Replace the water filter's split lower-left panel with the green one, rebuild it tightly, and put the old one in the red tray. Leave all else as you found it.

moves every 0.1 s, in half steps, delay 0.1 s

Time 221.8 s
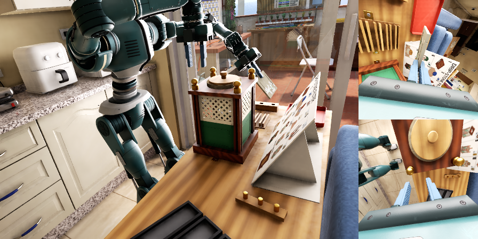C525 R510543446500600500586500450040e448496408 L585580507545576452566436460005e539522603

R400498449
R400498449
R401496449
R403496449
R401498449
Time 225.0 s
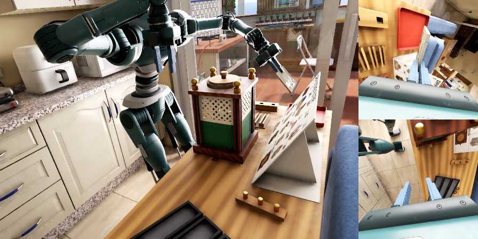C525 R487541432500600500586500449040e419509409 L612580518544576452565436460005e567522614

L502500500
L511506494
L524514487
L544528476
L562538466
L573544459
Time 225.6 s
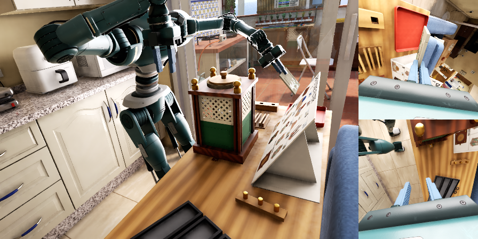C525 R487541432500600500586500449040e419509409 L617583515544576452565436459005e569524610

L577546458
L577546458498498498500
L571542462
L553530472
L535520482
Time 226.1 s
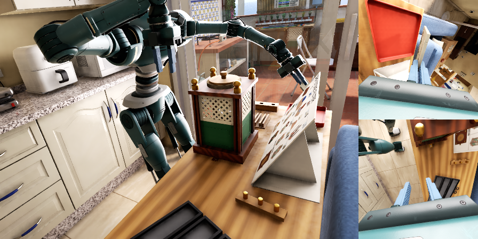C525 R487541432500600500586500449040e419509409 L637595505545576452566436460005e574530591

L517508492
hold
hold
L502516500
L504534499
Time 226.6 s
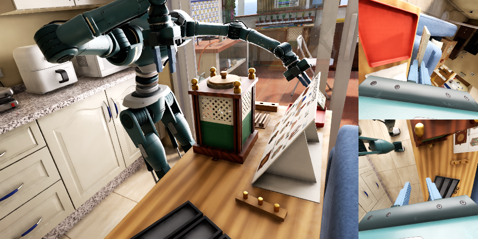C525 R487541432500600500586500449040e419509409 L642598503545575452565435460005e574533586

L504550499
L504554499
L502554500
L502546500
L502536500500500502500
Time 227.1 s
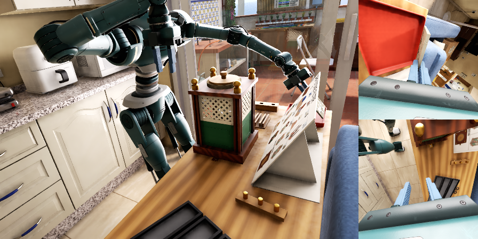C525 R487541432500600500586500449040e419509409 L642610503545575452565435460005e572540581

L502524500500500502531
L500512500500500500500
hold
L500502502
hold
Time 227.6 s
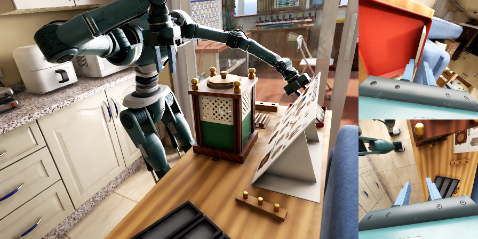C525 R487541432500600500586500449040e419509409 L643616503545575452565436460026e571543578

hold
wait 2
L495510503
L489524506e497502505
L484534512e499506504
L482536510
